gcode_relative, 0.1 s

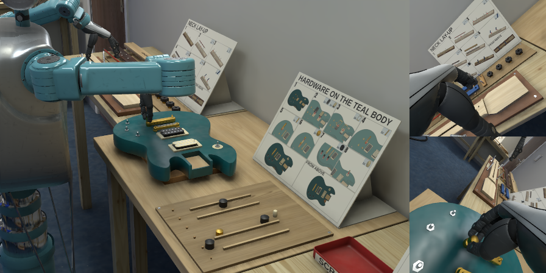R 419 -49 947, 0 -1 -100, 26 97 -1, 8, tips 14 34 124, 24 57 125, 6 58 125. L 420 319 1049, 0 0 -100, -100 0 0, 96, tips 15 12 123, 21 -106 124, 4 -106 125. Base. Camera -294 -1509 1612, 49 77 -41, 85 -53 1

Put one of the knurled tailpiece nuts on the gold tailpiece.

T1 G91 G1 X-0.3 Y0.3 Z0.0 A-0.1 B0.0 C-8.3 S0.0
